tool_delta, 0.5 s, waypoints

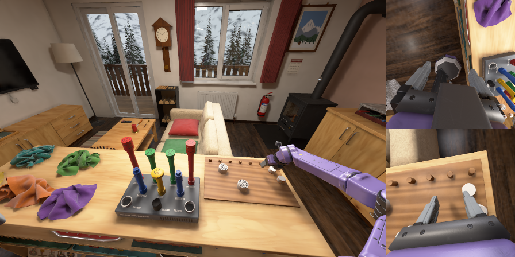R 462 618 544, 2 89 45, 100 0 -4, 59. L -534 380 110, 0 100 0, 48 0 88, 94. Base. Camera 711, 0 54 84, 100 0 0

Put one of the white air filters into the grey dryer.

R511553528497501507500 L500500500 B500500500
